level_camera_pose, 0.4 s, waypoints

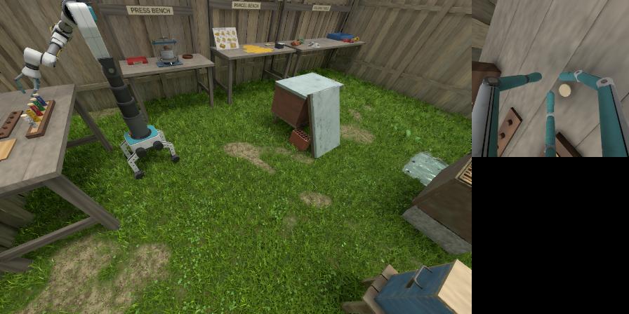R -1532 592 1171, -51 81 -29, 69 59 41, 36, tips 0 -25 199, 21 13 200, -21 13 200. Base. Camera 1446, 3 72 70, 100 -5 0
R117648543449581471569559541036t500500500i500500500m500500500 B500500500

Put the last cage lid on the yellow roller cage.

R122648544500600500586500551037
